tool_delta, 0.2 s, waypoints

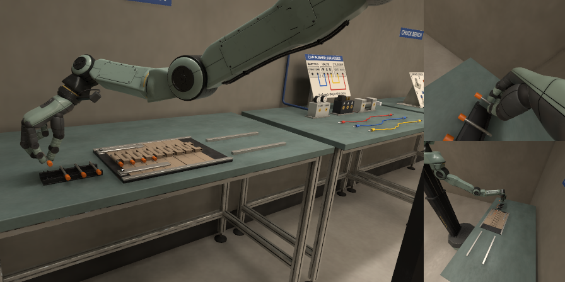R -432 327 827, -3 100 -2, -81 -3 -59, 2, tips 19 45 149, 31 65 151, 8 66 150, -13 51 68. Camera 403, 2 30 95, 100 -7 0

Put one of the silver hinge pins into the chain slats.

R500501473500500500498t501511496i499494498m500496498r500499500
